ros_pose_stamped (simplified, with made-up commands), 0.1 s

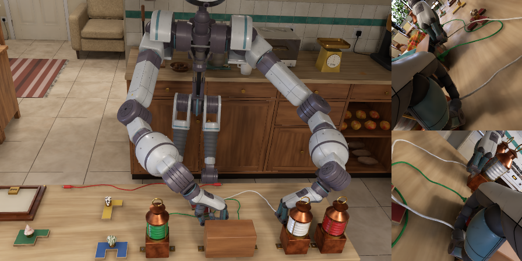R 850 93 39, 14 9 -99, -5 100 8, 0, tips 27 47 133, 28 68 135, 9 55 87. L 815 379 40, 17 -6 -98, -18 98 -9, 0, tips 26 -47 133, 28 -67 136, 9 -55 87. Base. Camera 1848 21 1035, -86 -1 -51, -4 100 5
right_pose: {position: {x: 0.8497, y: 0.0934, z: 0.0394}, orientation: {x: -0.023, y: 0.996, z: 0.043, w: 0.071}}
right_gripper: {position: 0.0000}
right_thumb: {thumb_x: 0.0267, thumb_y: 0.0474, thumb_z: 0.1331}
right_index: {index_x: 0.0283, index_y: 0.0680, index_z: 0.1352}
right_middle: {middle_x: 0.0091, middle_y: 0.0545, middle_z: 0.0865}
left_pose: {position: {x: 0.8154, y: 0.3789, z: 0.0399}, orientation: {x: -0.095, y: 0.991, z: -0.039, w: 0.083}}
left_gripper: {position: 0.0000}
left_thumb: {thumb_x: 0.0262, thumb_y: -0.0469, thumb_z: 0.1331}
left_index: {index_x: 0.0279, index_y: -0.0674, index_z: 0.1357}
left_middle: {middle_x: 0.0087, middle_y: -0.0545, middle_z: 0.0866}
base: {forward: 0.0000, left: 0.0000, turn_left: 0.000}

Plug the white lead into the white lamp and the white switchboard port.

right_pose: {position: {x: 0.8558, y: 0.0935, z: 0.0384}, orientation: {x: -0.021, y: 0.996, z: 0.043, w: 0.071}}
right_thumb: {thumb_x: 0.0247, thumb_y: 0.0543, thumb_z: 0.1301}
right_index: {index_x: 0.0287, index_y: 0.0633, index_z: 0.1327}
right_middle: {middle_x: 0.0091, middle_y: 0.0545, middle_z: 0.0848}
left_pose: {position: {x: 0.8217, y: 0.3800, z: 0.0399}, orientation: {x: -0.097, y: 0.991, z: -0.039, w: 0.083}}
left_thumb: {thumb_x: 0.0248, thumb_y: -0.0539, thumb_z: 0.1301}
left_index: {index_x: 0.0285, index_y: -0.0615, index_z: 0.1321}
left_middle: {middle_x: 0.0087, middle_y: -0.0545, middle_z: 0.0847}
base: {forward: 0.0001, left: 0.0000, turn_left: 0.000}
